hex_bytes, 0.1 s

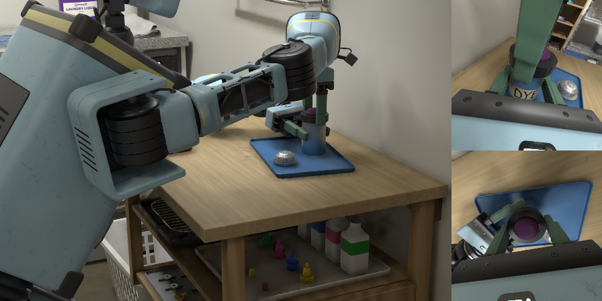R 196 450 1702, -1 100 1, 29 1 -96, 65. L 197 490 1701, 55 20 -81, -83 0 -56, 55. Base. Camera 543, -1 30 95, 100 2 0

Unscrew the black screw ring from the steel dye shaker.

8017FA7FC7F57F95627FC80080080080080080097C800800800
